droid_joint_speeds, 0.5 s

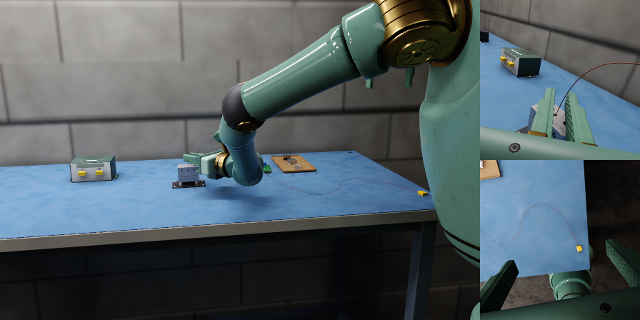R joints 96 -2 -71 57 130 -135 102, 536 17 287, 0 0 -100, 11 -99 0, 110. L joints 57 50 -92 63 -5 -80 -25, 597 572 84, 71 70 -1, 70 -71 0, 14. Torso joints 377. Base. Camera -541 570 367, 96 -12 -25, -13 -99 -1

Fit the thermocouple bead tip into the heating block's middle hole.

[0.00, 0.00, 0.00, 0.00, 0.00, 0.00, 0.00, 0.00, -0.11, 0.13, 0.09, 0.41, 0.10, -0.33, 0.00, 0.87, 0.000, 0.000, 0.000, 0.000]
